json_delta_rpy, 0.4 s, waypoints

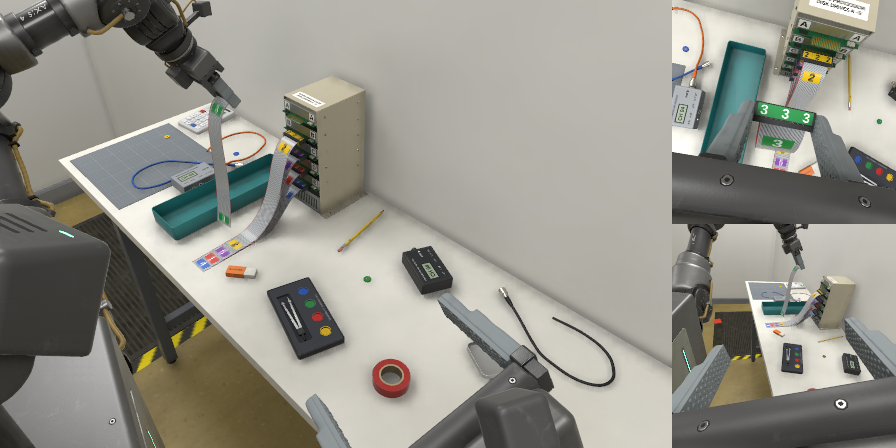R 313 -62 435, 5 98 -20, 94 2 35, 110. L 423 664 317, 53 13 -84, 24 -97 0, 54. Base. Camera 175 -240 748, 36 68 -64, 88 -48 -1

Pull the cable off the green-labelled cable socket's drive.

{"right": {"position": {"x": 0.9, "y": 1.1, "z": -0.3}, "rotation": {"roll": -0.1, "pitch": 0.0, "yaw": -0.1}}, "left": {"position": {"x": -57.4, "y": 74.0, "z": 21.9}, "rotation": {"roll": 0.6, "pitch": -1.4, "yaw": -0.2}, "grip": 0.41}, "base": {"forward": -0.1, "left": 0.0, "turn_left": 0.0}}
